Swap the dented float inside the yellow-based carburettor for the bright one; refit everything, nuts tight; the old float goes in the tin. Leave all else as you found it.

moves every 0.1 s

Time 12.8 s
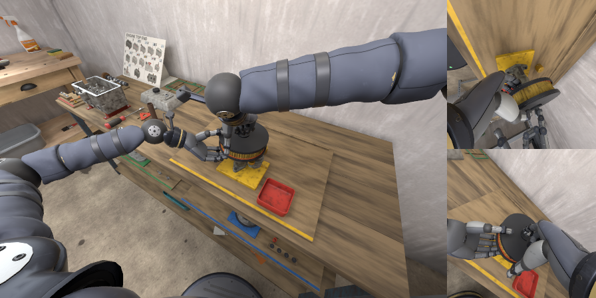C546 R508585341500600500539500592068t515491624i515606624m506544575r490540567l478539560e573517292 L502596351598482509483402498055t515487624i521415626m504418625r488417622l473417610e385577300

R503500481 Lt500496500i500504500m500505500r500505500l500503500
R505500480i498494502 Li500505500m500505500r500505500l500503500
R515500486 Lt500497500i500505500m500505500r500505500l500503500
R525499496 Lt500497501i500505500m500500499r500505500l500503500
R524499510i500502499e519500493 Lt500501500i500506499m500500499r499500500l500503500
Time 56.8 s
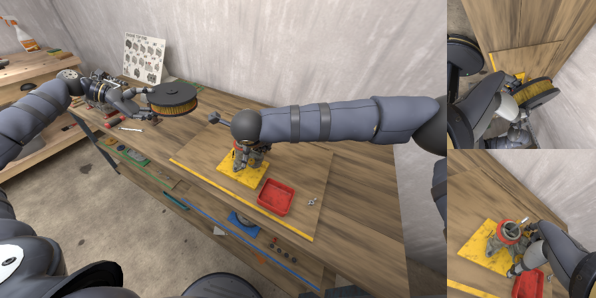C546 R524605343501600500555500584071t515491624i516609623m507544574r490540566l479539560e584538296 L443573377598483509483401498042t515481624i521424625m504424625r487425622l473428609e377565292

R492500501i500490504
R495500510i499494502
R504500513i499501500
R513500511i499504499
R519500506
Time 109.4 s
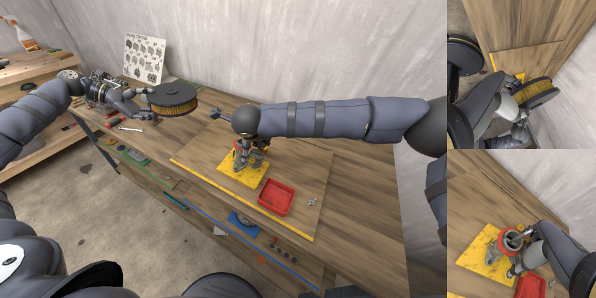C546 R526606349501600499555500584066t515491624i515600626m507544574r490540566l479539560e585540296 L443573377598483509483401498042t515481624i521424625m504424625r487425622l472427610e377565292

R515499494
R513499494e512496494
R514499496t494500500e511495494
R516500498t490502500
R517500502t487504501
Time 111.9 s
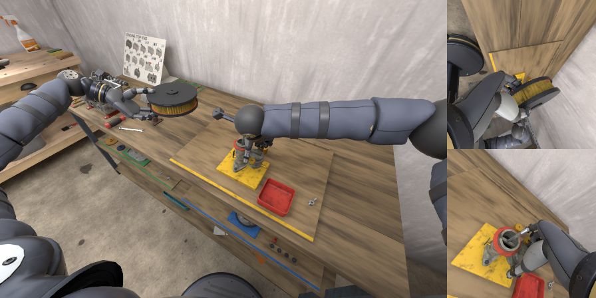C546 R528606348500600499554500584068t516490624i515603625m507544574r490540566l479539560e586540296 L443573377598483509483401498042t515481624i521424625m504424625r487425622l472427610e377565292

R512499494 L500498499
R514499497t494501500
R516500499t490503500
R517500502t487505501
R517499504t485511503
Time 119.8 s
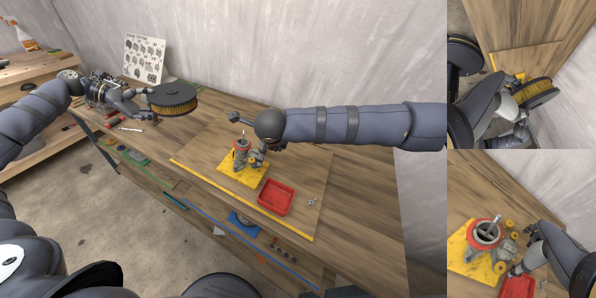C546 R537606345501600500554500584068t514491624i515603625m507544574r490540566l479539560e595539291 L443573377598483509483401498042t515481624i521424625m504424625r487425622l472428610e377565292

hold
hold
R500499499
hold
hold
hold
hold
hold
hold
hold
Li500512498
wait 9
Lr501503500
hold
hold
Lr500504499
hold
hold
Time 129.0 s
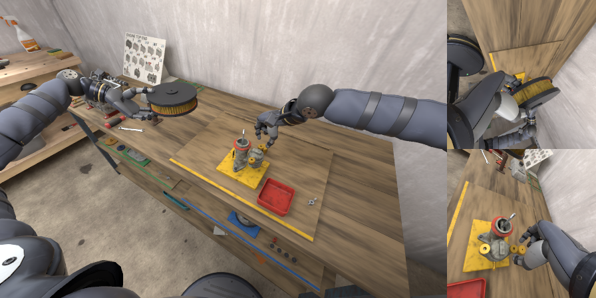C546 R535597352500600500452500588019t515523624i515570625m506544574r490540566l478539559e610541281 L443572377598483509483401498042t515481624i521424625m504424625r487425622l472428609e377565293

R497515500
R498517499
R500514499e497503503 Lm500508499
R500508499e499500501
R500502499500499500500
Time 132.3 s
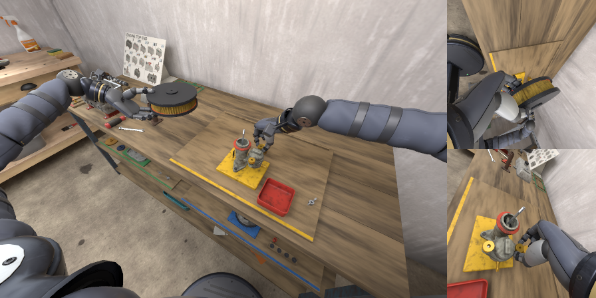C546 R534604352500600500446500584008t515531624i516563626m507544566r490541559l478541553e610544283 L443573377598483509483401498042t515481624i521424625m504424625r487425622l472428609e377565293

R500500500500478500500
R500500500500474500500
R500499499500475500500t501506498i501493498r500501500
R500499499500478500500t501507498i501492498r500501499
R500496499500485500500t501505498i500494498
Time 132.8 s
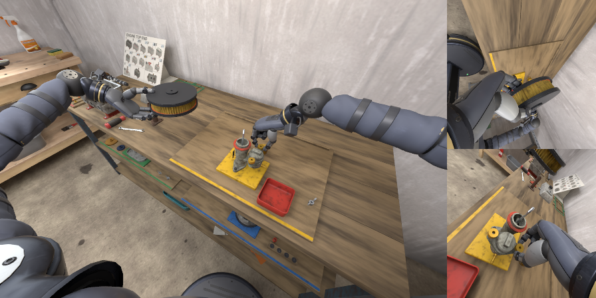C546 R534604352500600499418501557008t515531624i516563626m507544566r490541559l478541553e609550283 L443573377598483509483401498042t515481624i521424625m504424625r487425622l472428609e377565292

R501491500500493500500t501505499
R501487500
R503485498501499500500
R515487493e511493490
R530491488500501500500e520494481
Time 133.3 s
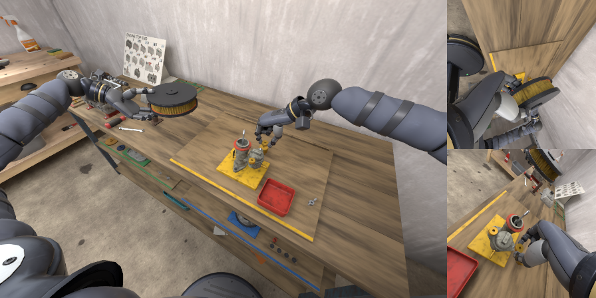C546 R538599351500600500414500551008t515530624i515562625m507544565r490542558l478541553e611550282 L443573377598483509483401498042t515481624i521424625m504424625r487425622l472428609e378566292

R542496484e526499474
R549499481e529504468
R551500480e529505464
R551500480500501500500e526506464
R550501481t500507498e523505464
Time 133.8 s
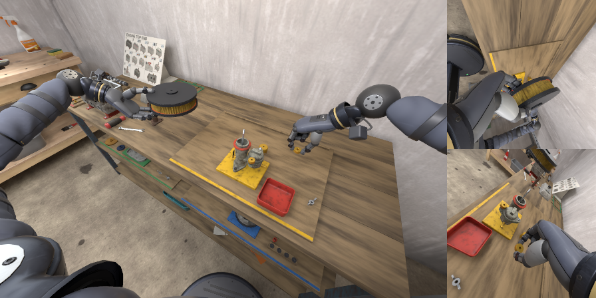C546 R564598341500600501415500553008t515530624i515562625m507544565r490542558l478541553e625551265 L443573377598483509483401498042t515481624i521424625m504424625r487425622l472428609e377566292

R548507481e519505466
R538523485499501500500
R525538490t500505499
R512548496
R504550499
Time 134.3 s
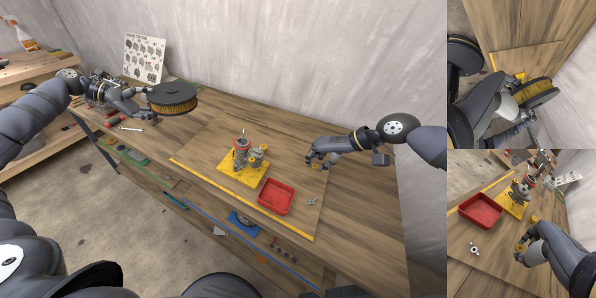C546 R578614335500600499416500554008t515530624i515563625m507544565r490542558l478541553e632557253 L443572377598483509483401498042t515481624i521424625m504424625r487425622l472428609e377565293

R500542499e498512503
R500532499e498508503
R500523499t500507498i501493498e498507503
R500517499t500506499i501494499e499509500
R500508500e500503499 Lt498479495
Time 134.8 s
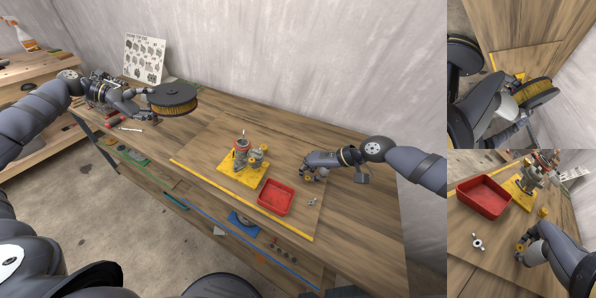C546 R578629335500600499416500554008t515530624i515563625m507544565r490542558l478541553e631563254 L443573377598483509483401498042t515481624i521424625m504424625r487425622l472428609e377565292

Re500501500
hold
R500500499500501500500
R500500499
hold
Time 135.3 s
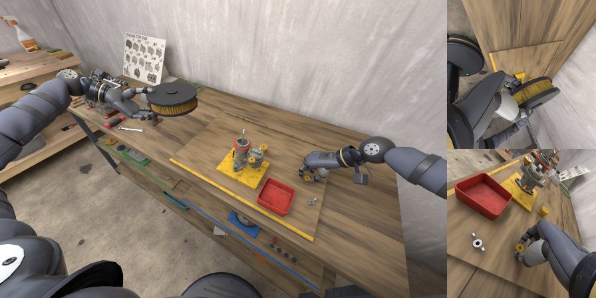C546 R578629335500600499416500555008t515530625i515563626m507544565r490542558l478541553e631563254 L443572377598483509483401498042t515481624i521424625m504424625r487425622l472428609e377565293

Lm501509497
hold
hold
Lm500509498
Rt500504499i501496499
Rt500501500i500498500
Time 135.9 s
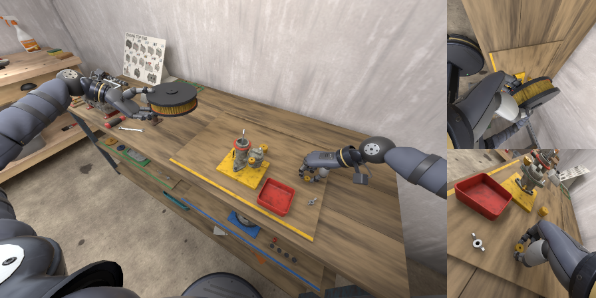C546 R578629335500600500416500555008t515530625i516563626m507544565r490542558l478541553e631563254 L443572377598483509483401498042t515481624i521424625m504424625r487425622l472428609e377565293

Rt500499500i500501500
Rt500498500i500502500
Rt500497500i500503500
Rt500496500i500504500
Rt500495500i499506500m500500502r500499503l500500502
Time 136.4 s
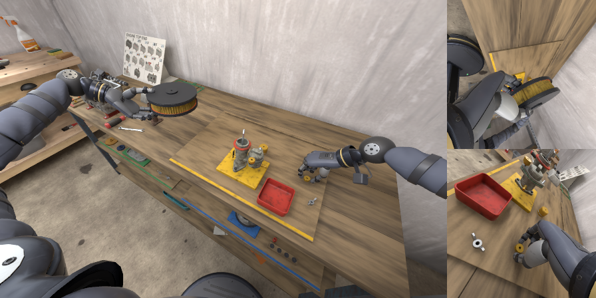C546 R578629335500600500416500555015t515526625i516567626m507544565r490542558l478541553e631563254 L443572377598483509483401498042t515481624i521424625m504424625r487425622l472428609e377565293

Rm500501504r500499504
Ri499502500m500499507r500500504l501498503
Rm500500502r500501503l501498503
Rm499500502r500500502l500499504
Rm499500502r500500502
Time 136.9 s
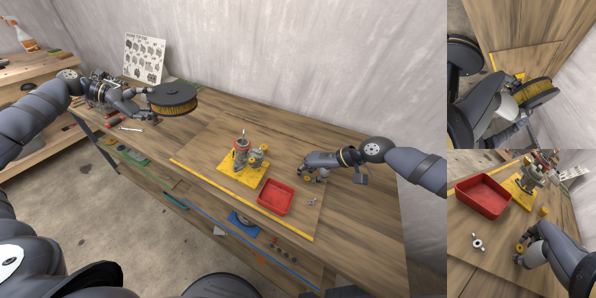C546 R578629335500600500416500555019t515523625i515571626m506544571r490541564l478539558e631563254 L443572377598483509483401498042t515481624i521424625m504424625r487425622l472428609e377565293

Rm500500502r500500502l500500502
Rm500500502r500500502
R500497499m500500502r500499501
R500486499r500499501
R500473500
R500459500
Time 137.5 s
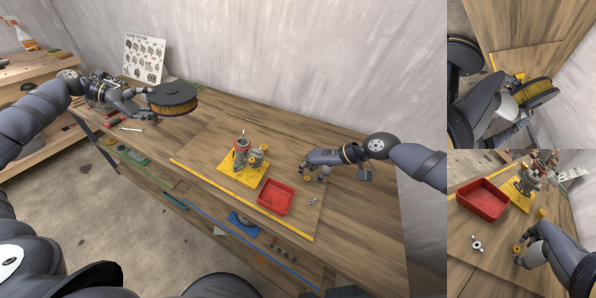C546 R578624335500600500416500555019t515523625i515571626m506543574r490540566l478539559e631561254 L443572377598483509483401498042t515481624i521424625m504424625r487425622l472428609e377565292

R499450500
R496446499e501479500
R489449499e498478504
R472464500500502500500e495481510
R456481501500504500500
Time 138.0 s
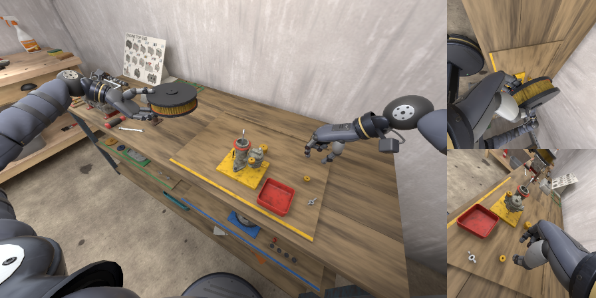C546 R575600336500600500416500555019t515523625i515571626m506543574r490540566l478539559e631551255 L443573377598483509483401498042t515481624i521424625m504424625r487425622l472428609e377566293

R447492501500505500500
R445497500500506500500
R445500500500506500500
R445500500500505500500e478488531
R446500500500505500500e475486531
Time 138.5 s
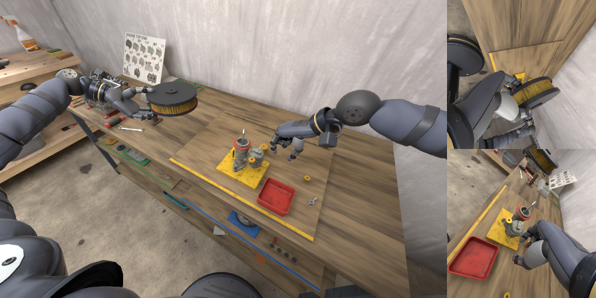C546 R544597336501600499423501563019t515523625i515571626m506543574r490540566l478539559e622546269 L443572377598483509483401498042t515481624i521424625m504424625r487425622l472428609e377565293

R449500500501505501500
R459500500501504501500
R471499500500503500500
R486500499
R496500499
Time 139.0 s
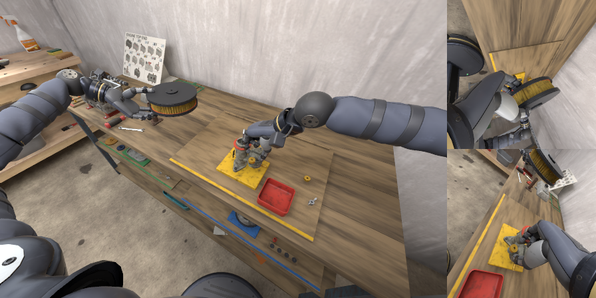C546 R525597337501600500427501568019t515523625i515571626m506543574r490540566l478539559e612542280 L443572377598483509483401498042t515481624i521424625m504424625r487425622l472428609e377565292

hold
hold
hold
hold
hold
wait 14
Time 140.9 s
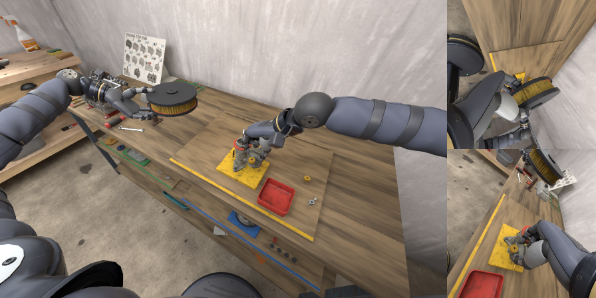C546 R525597337501600500427501568019t515523625i515571626m506543574r490540566l478539559e612543280 L443572377598483509483401498042t515481624i521424625m504424625r487425622l472428609e377565293

R499508500
R498515500
R498517500
R499513500
R500507499
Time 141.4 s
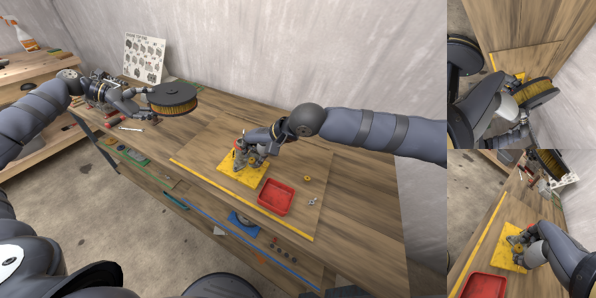C546 R524604337501600500427501568019t515523625i515571626m506543574r490540566l478539559e611546281 L443572377598483509483401498042t515481624i521424625m504424625r487425622l472428609e377565292

hold
R501500499
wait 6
Rt500502500i500497500
Rt500506500i500492500
Rt500506500
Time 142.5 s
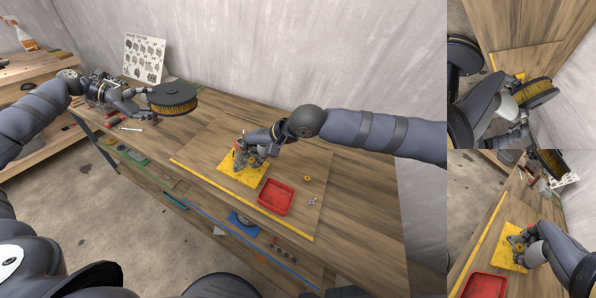C546 R524604337501600500427501568015t515525625i515568626m506543574r490540566l478539559e611546281 L443572377598483509483401498042t515481624i521424625m504424625r487425622l472428609e377565293

Rt500506499i501492499
Rt500505499i501492499
Rt500502500i500497499
Rt501504499i501493498r500500499
Rt501509497i502489496m500500497r500500497l501500498
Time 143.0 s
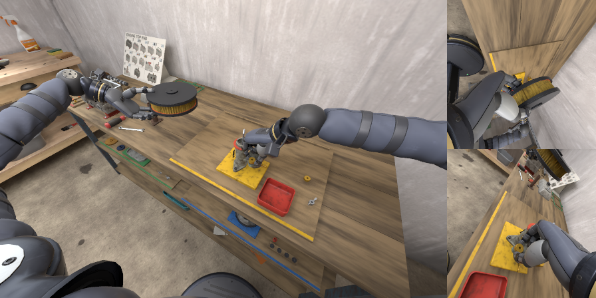C546 R524604337501600500427501568009t515529625i515563626m506544574r490540566l478539559e611546281 L443572377598483509483401498042t515481624i521424625m504424625r487425622l472428609e377565293

Rt501513496i502485495
Rm500500497r500500497l501501497
Rm500500497r500500497
Rt502512497m500500497r500500497l501500498
Rm500500497r500500497l500500498
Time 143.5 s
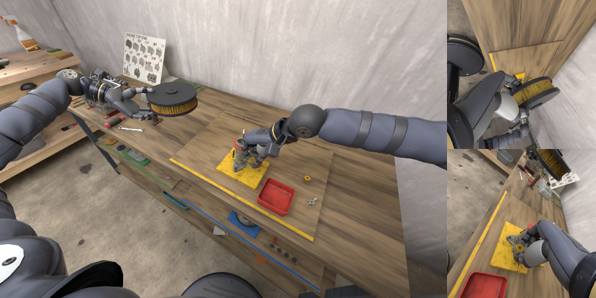C546 R524604337501600500427501568007t514531624i515562625m506544570r490540562l479540556e611546281 L443572377598483509483401498042t515481624i521424625m504424625r487425622l472428609e377565292

hold
Rm500500497r500501497l500500498
hold
Rm500500497r500501498l500501498
hold
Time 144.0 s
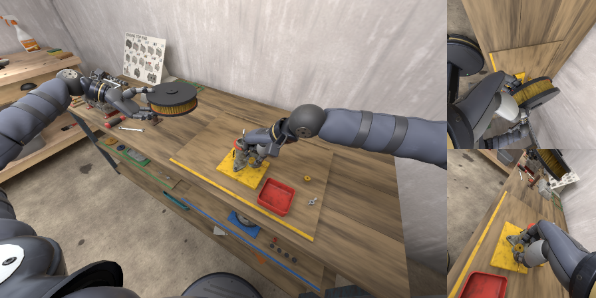C546 R524604337501600500427501568007t515531624i515562625m506544565r490541558l479540553e611546281 L443572377598483509483401498042t515481624i521424625m504424625r487425622l472428609e377565292

R500499499500496500500m500501498r499501499
R500499499500490500500
R501499499500483501500m500501498r500501499l500501499e501505500
R501499499500476501500
R501500499500474500500
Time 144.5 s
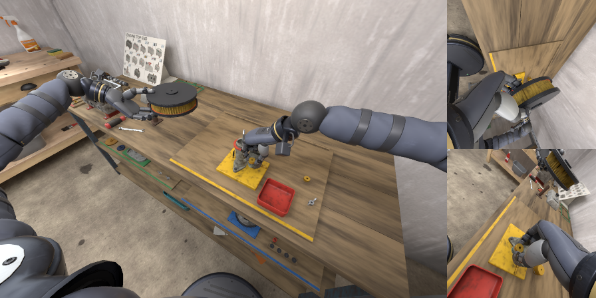C546 R524605337500600500413500549008t515531624i515562625m507545562r490542556l478542551e611549282 L443573377598483509483401498042t515481624i521424625m504424625r487425622l472428609e377565292

R500500499500475500500r499501499
R500498499500481500500
R500494499501489500500
R501489499501495500500
R501486499
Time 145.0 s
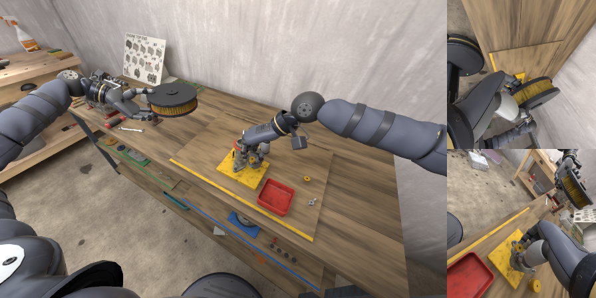C546 R524603337500600500403500523008t515530624i515562625m507545562r489543556l478542551e609553284 L443573377598483509483401498042t515481624i521424625m504424625r487425622l472428609e377565292

R508486498
R522489495500501500500e514492487
R536493492
R547497489500501500500
R552500488
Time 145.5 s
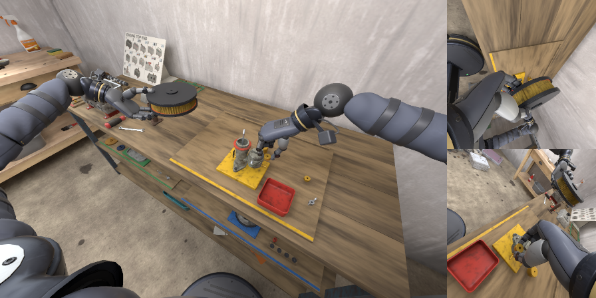C546 R535597335500600500403500523008t515530624i515562625m507545562r489543556l478542551e618551275 L443572377598483509483401498042t515481624i521424625m504424625r487425622l472428609e377565292

R553500488
R552501489499501500500e523502467
R551504488e520502468
R544515490e516507472
R531532493500501499500e509513482 Lt498478494
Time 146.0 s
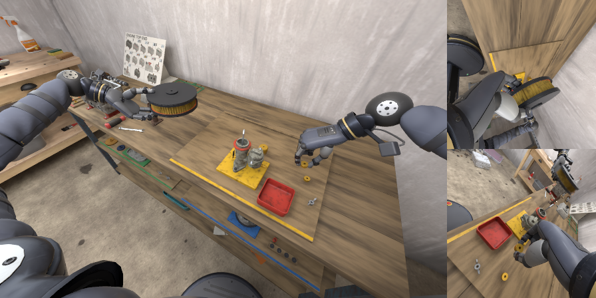C546 R564600328500600500403500524008t515530624i515562625m507545562r489543556l478542551e629554258 L443573377598483509483401498042t515481624i521424625m504424625r487425622l472428609e377565293

R517544496e505517489
R507550498500501500500e501518496
R501546499
R500536500
R500526500
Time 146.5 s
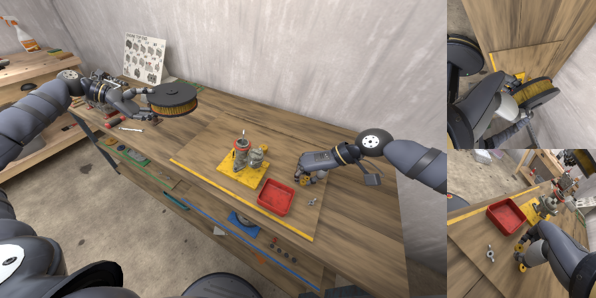C546 R569624327500600500403500526008t515530624i515562625m507545562r489543556l478542551e630564255 L443573377598483509483401498042t515481624i521424625m504424625r487425622l472428609e377565292

R500519500
R500513499
hold
hold
hold
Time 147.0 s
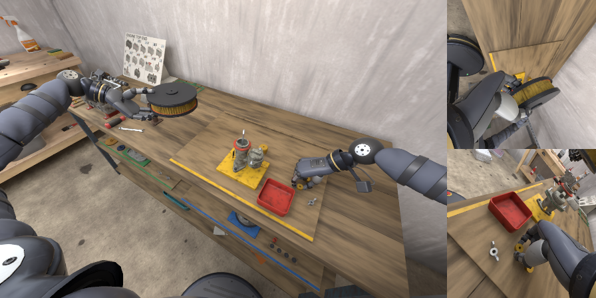C546 R569630327500600500403500526008t515530624i515562625m507545562r489543556l478542551e630566256 L443573377598483509483401498042t515481624i521424625m504424625r487425622l472428609e377565293

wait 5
Rt501509498i501491498
Rt500503499i500497499
Rt500499500i500501500
Rt500498500i500502500
Rt500497500i500503500
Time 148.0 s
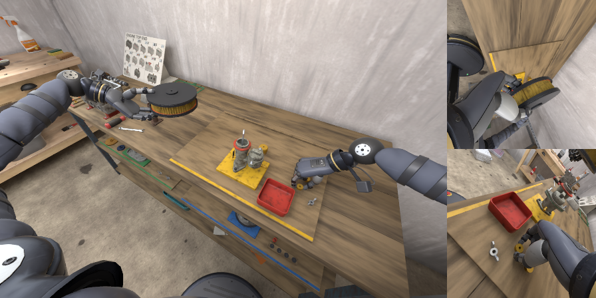C546 R569630327500600500403500526011t515529624i515564626m507545562r489543556l478542551e630566256 L443573377598483509483401498042t515481624i521424625m504424625r487425622l472428609e377565292

Rt500497500
Rt500498500i500503500m500500502r500499501l500499501
Rm500497504r500499502l500500503
Rm500498507r500498506l501498505
Rm500498507r500499504l501499503
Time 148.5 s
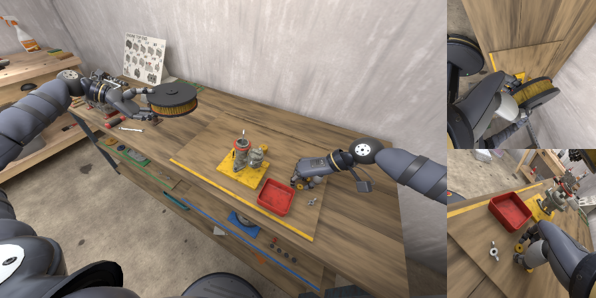C546 R569630327500600500403500526014t515526624i515567626m507543566r490541559l478541554e630566256 L443573377598483509483401498042t515481624i521424625m504424625r487425622l472428609e377565292

R500496500m500500504l501498504
R500485500m500500502r500500502l501499504
R499473500m500500502l501499503
R495461501500502500500r500500502e502483500
R491457502500505500500m500500502r500500502l500500501e501479502
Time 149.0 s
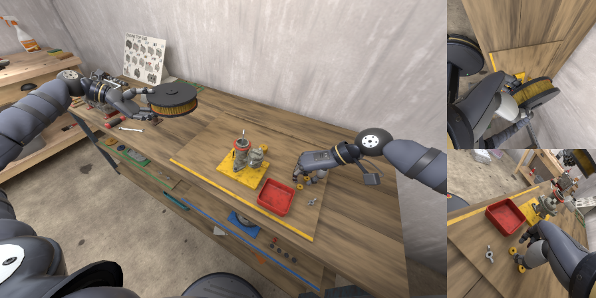C546 R568619327500600500404500527014t515526624i515568626m507542572r490541563l479539559e630562256 L443573377598483509483401498042t515481624i521424625m504424625r487425622l472428609e377565293

R487465504500515500500m500501502r500500502
R485476505500525500500r500500502
R483482506500529500500r500500502
R481484507500530500500
R479485508500530500500 Lr501504499
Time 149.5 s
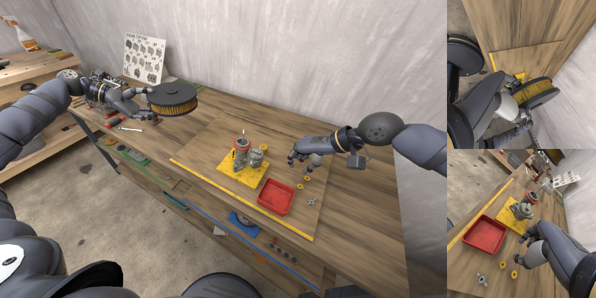C546 R560606331501600500423501563014t515526624i515568626m507543574r490540566l478539560e630553256 L443572377598483509483401498042t515481624i521424625m504424625r487425622l472428609e377565293

R478486508500530500500
R478486508500531501500
R478486507500531501500e486484522 Lr500503500
R478485507500531500500 Lt499478494
R478485508501530500500
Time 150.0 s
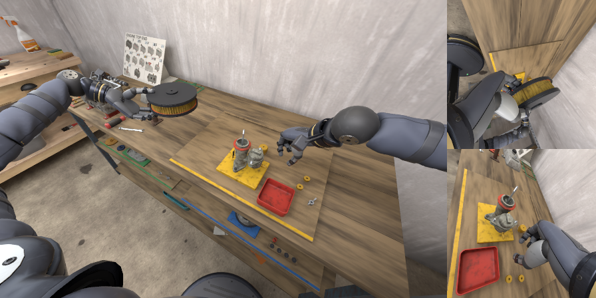C546 R548598335500600499468501595014t515526624i515568626m507543574r490540566l478539560e623546267 L443573377598483509483401498042t515480624i521424625m504424625r487425622l472428609e377565293

R478487509501530500500 Lr500504499
R479489509500530500500 Lt499479495
R479493510500531500500e462486534
R478496510500530500500
R478500511500529500500
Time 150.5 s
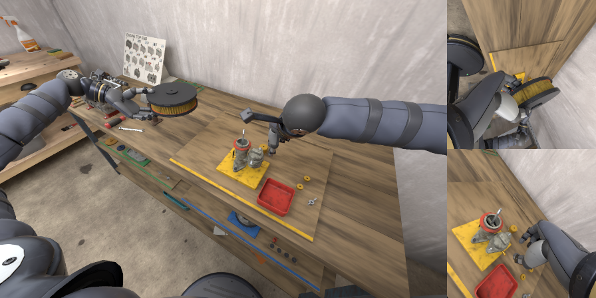C546 R537594341500600500522500597014t515526624i515568626m507543574r490540566l478539560e606539285 L443572377598483509483401498042t515481624i521424625m504424625r487425621l472428609e377565293

R480502510500528500500
R484504508500522500500 Ll501501500
R489503506500515500500
R495502503500508500500
Ll500501500
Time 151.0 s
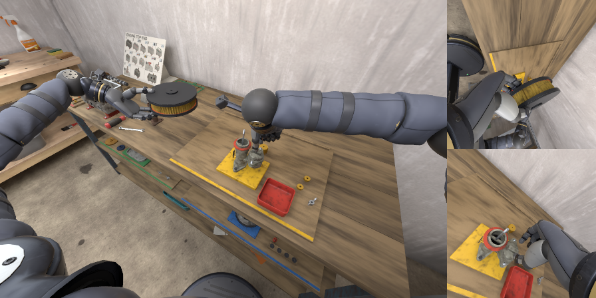C546 R529595345500600500554500584014t515526624i515568626m507543574r490540566l478539560e591540294 L443572377598483509483401498042t515481624i521424625m504424625r487425621l472428609e377565292

hold
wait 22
Lt500478495l500501500
hold
hold
hold
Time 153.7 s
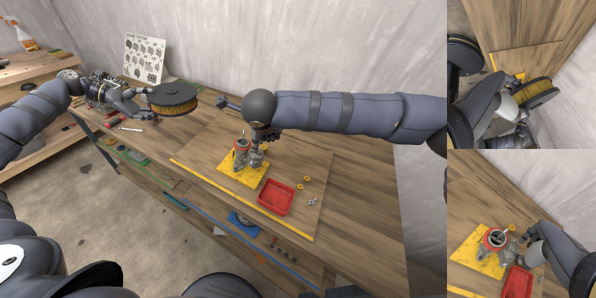C546 R529595345500600500554500584014t515526624i515568626m507543574r490540566l478539560e591540294 L443572377598483509483401498042t515480624i521424625m504424625r487425621l472428609e377565293

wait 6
Lt499478494
hold
hold
hold
hold
R500507500
R499515500e498504502
R499517500 Lm501509498
R500513500 Lt499479495
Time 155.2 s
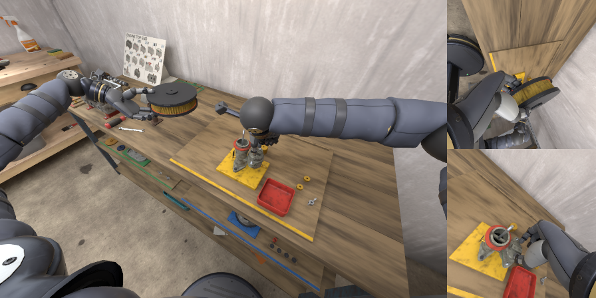C546 R529600345500600499554500584014t515526624i515568626m507543574r490540566l478539560e590542295 L443573377598483509483401498042t515480624i521424625m504424625r487425621l472428609e377565292

R500507499
R500502499
hold
Lm500509498
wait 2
Ri499499499
hold
Rt500504500i500494500
Rt500505500i500496500
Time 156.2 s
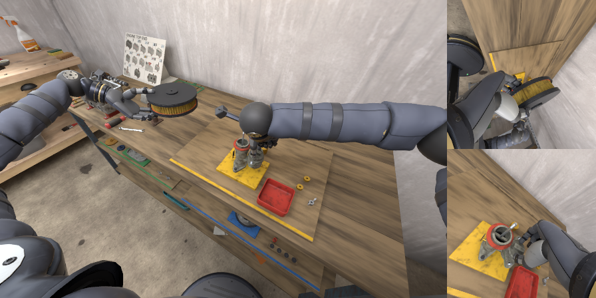C546 R529602345500600500554500584014t515526624i515567625m507543574r490540566l478539560e590543295 L443573377598483509483401498042t515481624i521424625m504424625r487425621l472428609e377565292

Rt500505500i500495500
Rt500504500i501495500
Rt500504500i501495500
Rt500504500i501495500
Rt500504500i500495500
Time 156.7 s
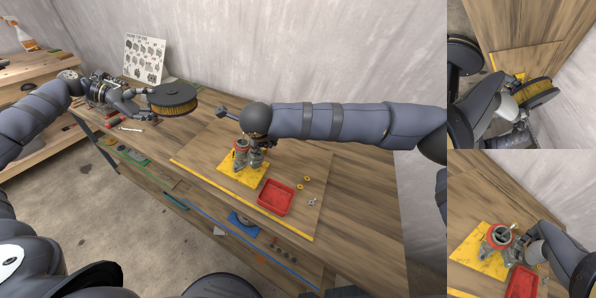C546 R529602345500600500554500584003t515534624i516559626m507543574r490540566l478539560e590543295 L443573377598483509483401498042t515481624i521424625m504424625r487425621l472428609e377565293

Rt500502500i499500500
Rt501506498i501493498r500500499
Rt501512496i502487495m500500497r500500497l501500497
Rt502517494i503482493
Rm500500497r500500497
Rt501517494m500500497r500500497l501501497
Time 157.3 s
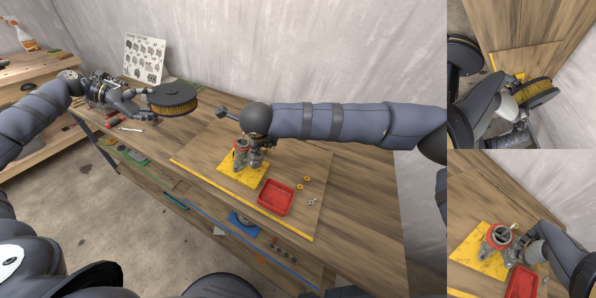C546 R529602345500600500554500584000t515535624i516557625m507543570r490540563l479539557e590543295 L443573377598483509483401498042t515481624i521424625m504424625r487425621l472428609e377565292

Rm500500497
Rm500500497r500500497l500500498
Rm500500497r500501497l500500498 Ll501501500
hold
Rm500500497r500501497l500501498
Ll500501500
